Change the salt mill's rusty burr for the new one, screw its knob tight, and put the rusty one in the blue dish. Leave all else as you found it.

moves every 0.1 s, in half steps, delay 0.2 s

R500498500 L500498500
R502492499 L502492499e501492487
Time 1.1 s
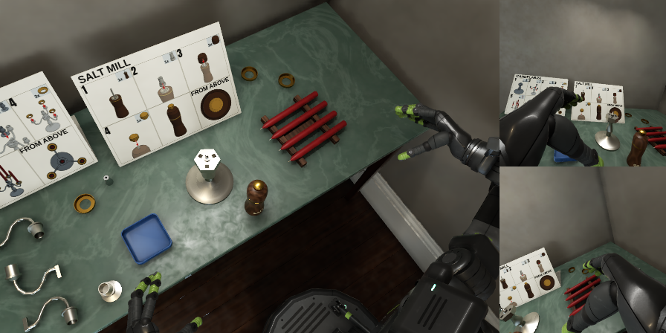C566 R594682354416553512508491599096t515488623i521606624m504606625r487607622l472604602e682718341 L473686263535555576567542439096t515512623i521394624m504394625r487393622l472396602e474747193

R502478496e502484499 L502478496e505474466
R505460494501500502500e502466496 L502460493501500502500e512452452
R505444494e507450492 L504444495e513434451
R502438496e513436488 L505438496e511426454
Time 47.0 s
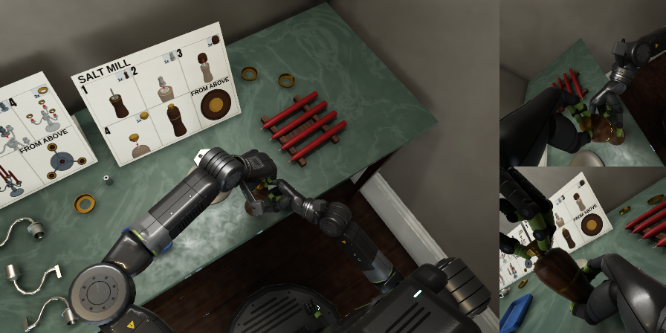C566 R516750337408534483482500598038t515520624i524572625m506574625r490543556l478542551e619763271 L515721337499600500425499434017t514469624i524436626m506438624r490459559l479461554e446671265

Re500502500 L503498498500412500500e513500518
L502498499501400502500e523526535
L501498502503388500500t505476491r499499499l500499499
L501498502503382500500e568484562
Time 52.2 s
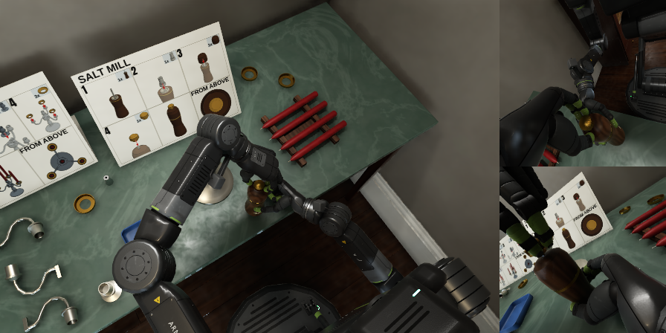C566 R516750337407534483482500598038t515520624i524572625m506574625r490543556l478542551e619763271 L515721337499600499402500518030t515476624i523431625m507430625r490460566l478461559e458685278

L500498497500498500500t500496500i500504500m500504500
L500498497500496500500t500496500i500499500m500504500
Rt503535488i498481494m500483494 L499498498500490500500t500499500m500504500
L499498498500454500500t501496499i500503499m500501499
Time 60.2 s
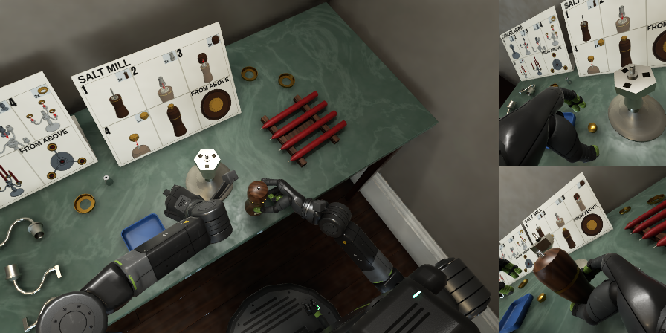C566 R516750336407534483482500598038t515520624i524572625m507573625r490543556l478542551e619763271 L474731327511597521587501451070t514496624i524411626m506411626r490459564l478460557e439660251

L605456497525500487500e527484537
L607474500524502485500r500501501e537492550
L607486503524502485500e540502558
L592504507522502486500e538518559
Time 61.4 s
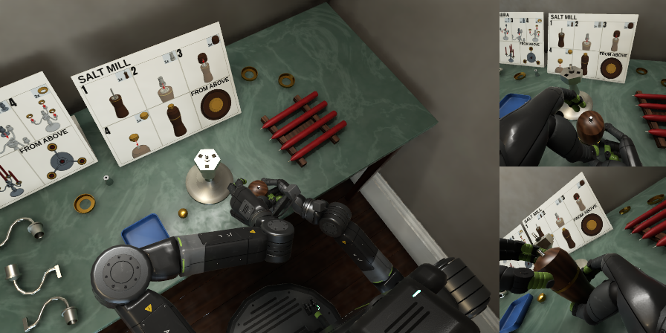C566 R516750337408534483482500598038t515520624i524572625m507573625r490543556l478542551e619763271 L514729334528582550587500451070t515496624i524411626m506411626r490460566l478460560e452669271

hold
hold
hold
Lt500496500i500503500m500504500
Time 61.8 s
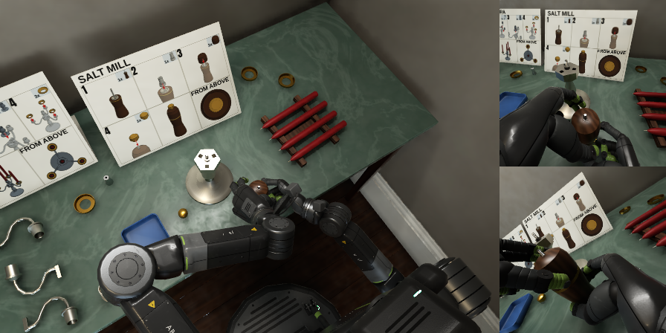C566 R516750337407534483482500598038t515520624i524572625m507573625r490543556l478542551e619763271 L515732336528582550587500450070t515496624i524411626m506411626r490460566l478460560e453675273

Lt500494500i500504500m500505500
Li500504500m500505500
Lt500495500i500504500m500505500
Lt500495500i500504500m500505500
Li500504500m500505500
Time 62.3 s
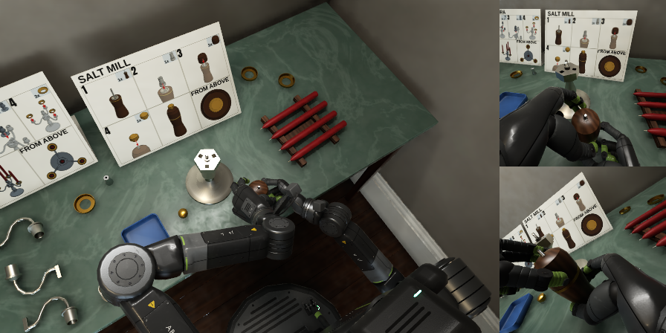C566 R516750337407534483482500598038t515520624i524572625m507573625r490543556l478542551e619763271 L515732336528582550587500450060t515490624i524415626m506416626r490460566l478460560e453675273

Lt500496500i500505500m500506500
Lt500501500i500505500m500501500
Li500505500
Lt500499500i500501500m500502499
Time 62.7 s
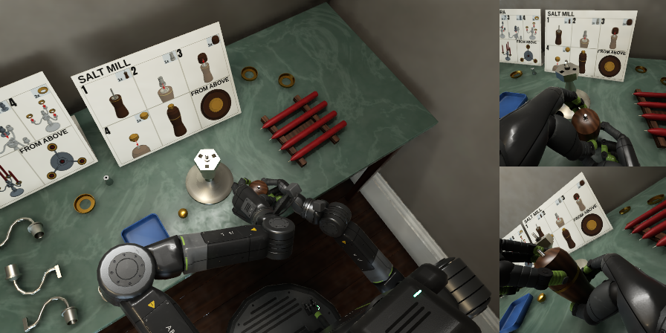C566 R516750337407534483482500598038t515520624i524572625m507573625r490543556l478542551e619763271 L515732336528582550587500450052t515488624i524420626m506420626r490460566l478460560e453675273

Lt501491500i500502500m500505499r500500499l500500499
Lt501484498i499505499m500508498r500500497l500500497
L500496497t501480498i499508499m500509498l501500497
L500486497t501482498r500500497
L499470498t501482498i499509499m500511498r500500497l501499498
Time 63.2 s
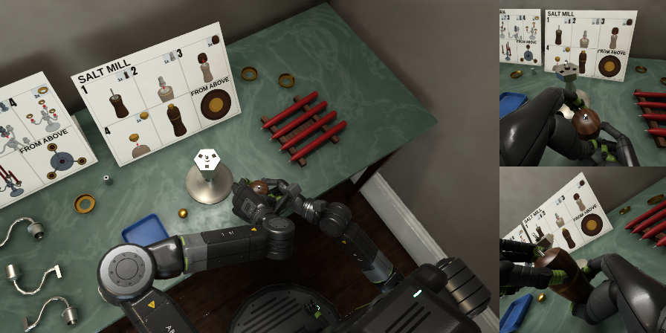C566 R516750337407534483482500598038t515520624i524572625m507573625r490543556l478542551e619763271 L515732336528582550587500450050t515487624i524422626m506421625r490460564l478460558e453675273

L500450500t501482497l501500498
L500438500r500500497l500500498
L502432499r500500497l500500498e501456492
L496436495
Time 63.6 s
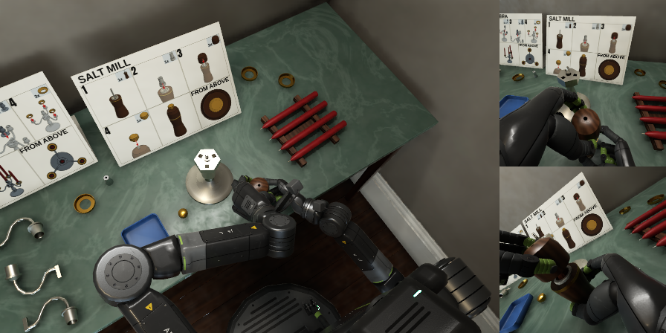C566 R516750337407534483482500598038t515520624i524572625m507573625r490543556l478542551e619763271 L515725336528582550587500451049t515486625i523422626m506422626r490460561l479460555e452673272

Rt504535488i498482495m498484495 L486450488500498500500r500499497l500499498
L468474474500494500500
L446504458500490500500
L434534447500486500500r500499499l500499498e456518453
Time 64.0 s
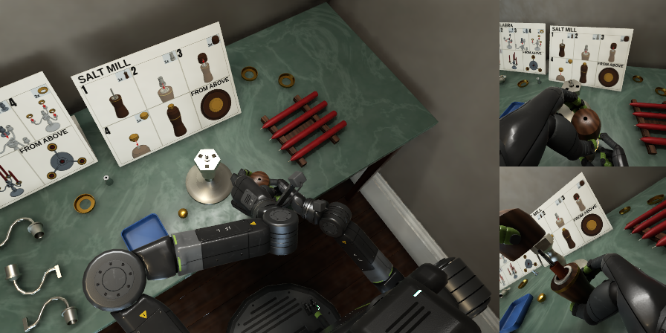C566 R516750337407534483482500598038t515520624i524572625m506574625r490543556l478542551e619763271 L513714334528582550587500451049t515486624i523423626m506422626r490460558l478459553e451666270

L430562442500484500500e456532453
L436582447500484500500e464544462
L447596455500484500500r499498499
L457604465500484500500e479588478
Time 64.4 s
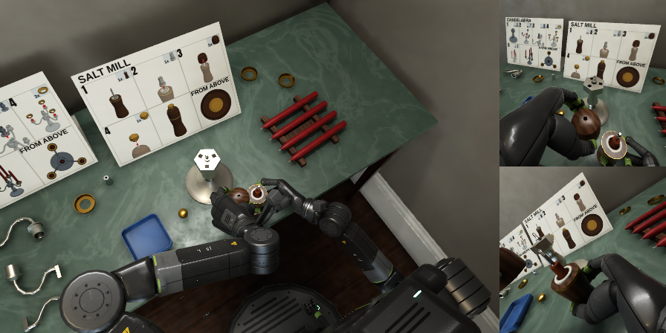C566 R516750336407534483482500598038t515520624i523572625m505574625r490543556l478542551e619763271 L501722324523582552591500460049t515486624i523423626m506422626r490459556l478458551e443668261

L471610474500484500500e489610486
L483606483500486500500e499622486
L493588490500488500500e507612485
L496568495500490500500e509586486
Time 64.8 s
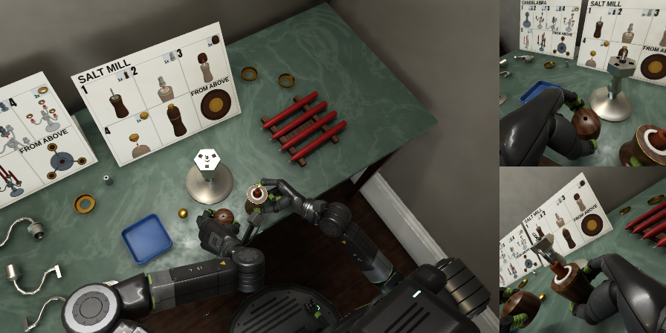C566 R516750336408534483482500598038t515520624i523572625m505573625r490543556l478542551e619763271 L492743318518582555595500470049t515486624i523423626m506422626r490457556l478458551e438685256

L499546498e509562486
L500534500e505548484
L500526500e504540485
L500516500e503528488
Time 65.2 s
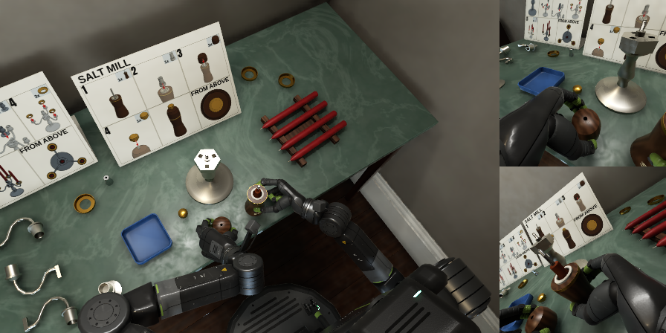C566 R516750336407534483482500598038t515520624i523572625m505573625r490543556l478542551e619763271 L492756317515582555597500475049t515486624i523423626m506422626r490457556l478458551e440703253

hold
hold
hold
hold
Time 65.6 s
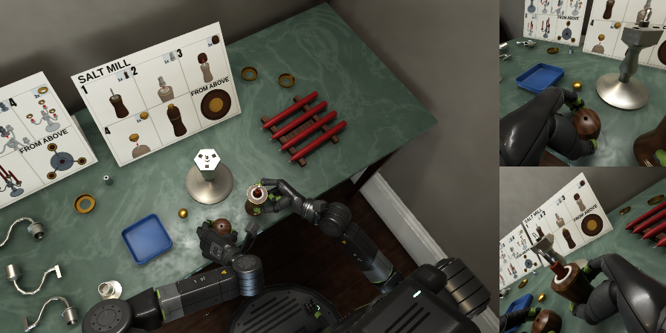C566 R516750336407534483482500598038t515520624i523572625m505573625r490543556l478542551e619763271 L492759317515582555597500475049t515486624i523423626m506422626r490457556l478458551e440709251

hold
hold
L500500500
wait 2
L502500499t500483498i500508499m500509498
L502500499500498500500t500492499i500503499m500504499
Lt500501500i500499500m500499500
hold
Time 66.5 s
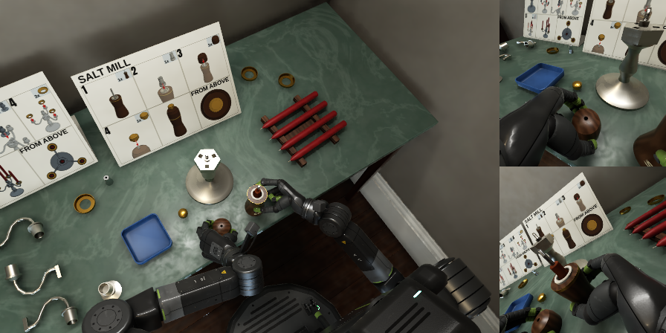C566 R516750336407534483482500598038t515520624i523572625m505573625r490543556l478542551e619763271 L491759317515582555597500475049t515486624i524423626m506422626r490457556l478458551e440709251

L501500502500498500500t500502500i499499500m500499500
L501496502t500502500i500498500m500498500
L501486502t500504500i500496500m500496500
L502472499t500506500i500492500m500492500r500502504l500502504
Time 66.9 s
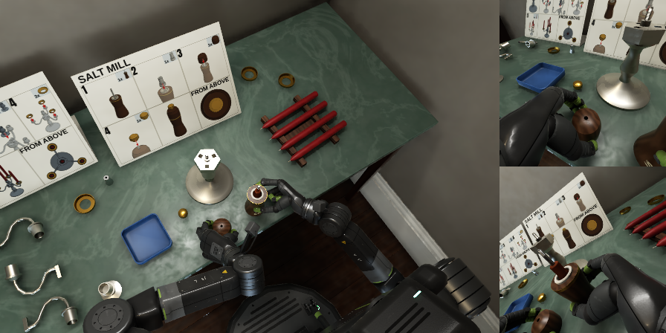C566 R516750336407534483482500598038t515520624i523572625m505574625r490543556l478542551e619763271 L492760317514582556597500476053t515489624i523421625m506420626r490457556l478458551e441709251

L502454499t500504500m500494500r500501504l500501503
L502442499i500496500r500502507l501502506e494470509
L501430502500506500500l501501503e490458507
L505422504498512501500r500500504l500500502e488452504
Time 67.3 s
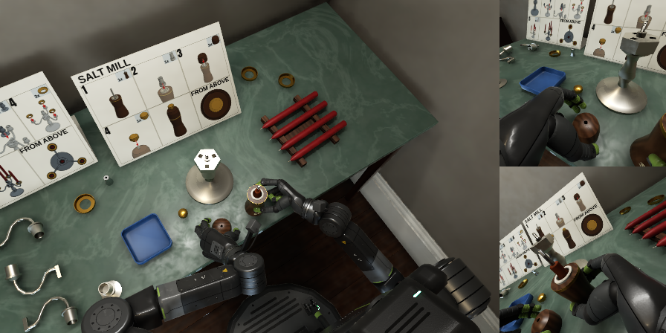C566 R516750336407534483482500598038t515520624i523572625m505574625r490543556l478542551e619763271 L492753317514582556597500476066t515494624i523413626m506413626r490459559l478460554e441708252

L517408510498516501500r500500502l500500502e489448508
L531398519500520500500r500500502e501442522
L551404529500522500500e515446541
L566418539501522502500r500500502l501500502e528454554
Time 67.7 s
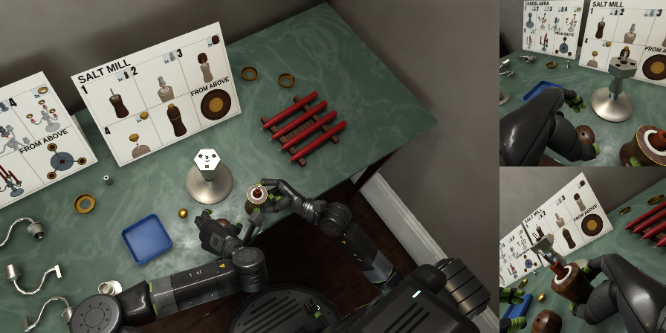C566 R516750336407534483482500598038t515520624i523572625m505573625r490543556l478542551e619763271 L494737319518582554595500469066t515494624i524413626m506413626r490459564l478460557e439699253

Rt503535488m500484495 L573446545501520502500e541470562
L569470546500518500500e540484555
L550496538500514500500e530498537
L528506524502508499500
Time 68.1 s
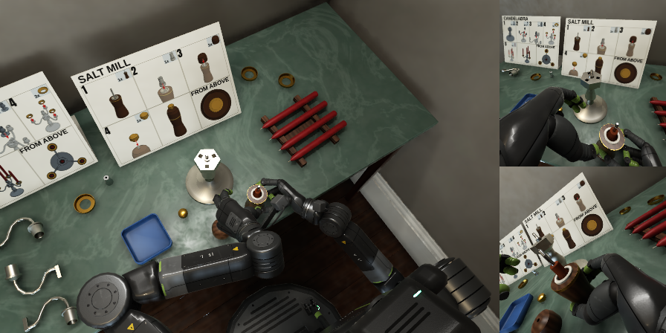C566 R516750336407534483482500598038t515520624i523572625m506573625r490543556l478542551e619763271 L507723326525582551589501455066t515494624i524413626m506413626r490459566l479461559e443689263

L513508511502504499500
L504504502
hold
hold
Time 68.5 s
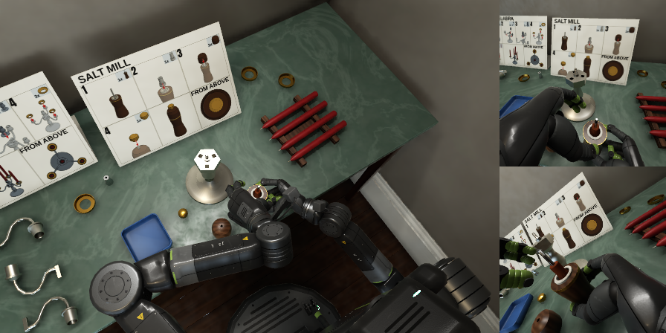C566 R516750336407534483482500598038t515520624i523572625m506573625r490543556l478542551e619763271 L513724330528582550587500451066t515494624i524413626m506413626r490459566l479461560e448690268

L502508506t500497500i500502500m500503500
L506518511t500492500i500508500m500508500
L510530517t500488500i500511500m500512500
L511534519t500489500i500511500m500512500
L509530518t500490500i500512500m500512500
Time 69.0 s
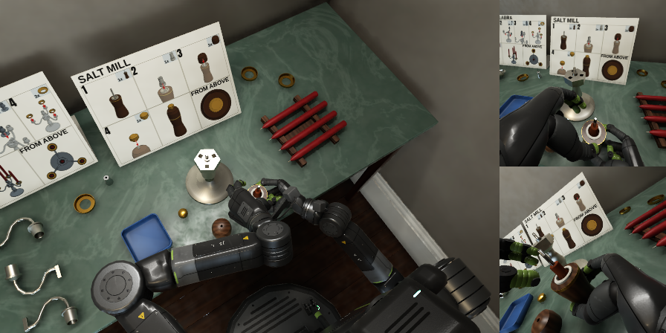C566 R516750336407534483482500598038t515520624i523572625m506573625r490543556l478542551e619763271 L513725331528582550587500451064t515493624i524414626m506414626r490459566l479461560e449691269

L507520512t500491500i500505500m500506500
L504508505t500497500i500506500m500504500
Lt500497500
Lt500498499m500503499r500500499
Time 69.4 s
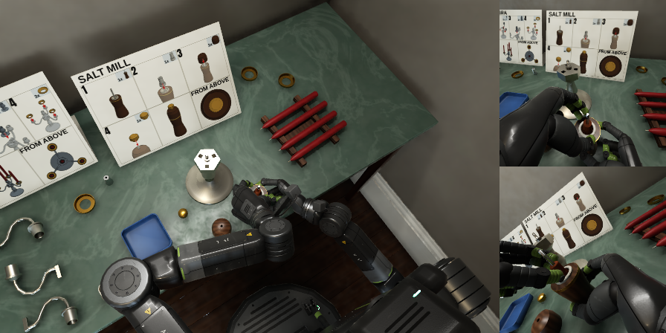C566 R516750336407534483482500598038t515520624i523572625m506573625r490543556l478542551e619763271 L515732335528582550587500451034t515478625i524429626m506430626r490459566l479461560e451695270

Lt500492498i500505499m500505498r500500498l500500498
Lt500499500i500500499m500500499r500501500l500501500
L500500500t500498501i500505500m500504501
Lt500499501r500500501l500500501
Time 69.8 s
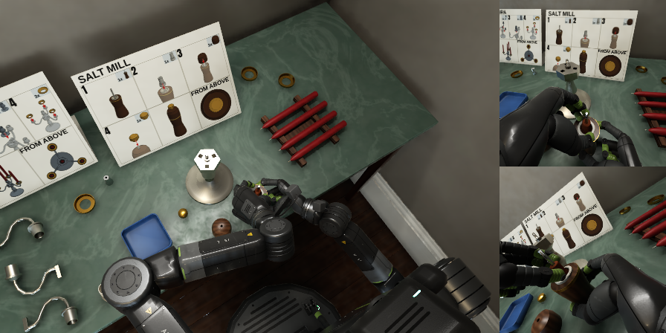C566 R516750336407534483482500598038t515520624i523572625m506573625r490543556l478542551e619763271 L515732335528582550587500451028t515475624i524432626m506432625r490459566l479461559e451695270

Lt500496500
Lt500495500i500505500m500500499
Lt500495500i500505500m500499499
Lt500496500i500506500
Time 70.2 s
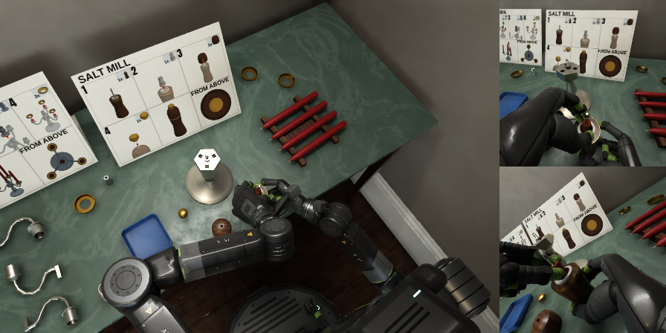C566 R516750336407534483482500598038t515520624i523572625m506573625r490543556l478542551e619763271 L515732335528582550587500451020t515471624i524437626m507435626r490460566l478461559e451695270

L500498500t500496500i500506500
Lt500498499i500502499m500501500
Lt500494498i499503498m500503499r500500497l501500498
hold
